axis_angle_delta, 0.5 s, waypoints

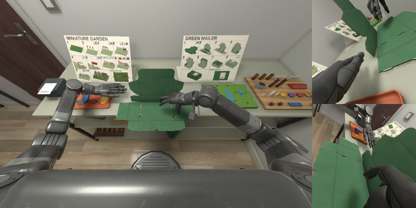R 383 -79 873, 8 15 -99, 45 88 17, 96, tips 16 -11 123, 23 104 125, 6 105 125, -10 40 66, -21 39 61. L 499 284 809, 10 -31 -95, -30 90 -33, 27, tips 55 -104 74, 26 -141 100, 4 -151 105, -17 -145 97, -40 -123 85. Base. Head 0 55. Camera 79 0 1381, 55 0 -84, 0 -100 0

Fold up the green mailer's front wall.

right position: 2.2 1.8 -2.1; rotation: -0.31 0.09 0.95 20.4; gripper: 8.5; thumb: -0.1 0.7 0.1; index: 0.0 -0.7 0.1; middle: 0.0 -0.9 0.0; ring: 0.0 0.0 0.0; little: 0.0 0.0 -0.1
left position: -10.7 -0.6 -0.6; rotation: -0.07 -0.07 0.99 6.9; gripper: 2.7; thumb: 0.1 0.0 0.0; index: 0.0 -0.3 -0.4; middle: 0.0 -0.4 -0.5; ring: 0.0 0.0 0.0; little: 0.0 0.0 0.0
base: 0.0 0.0 0.0
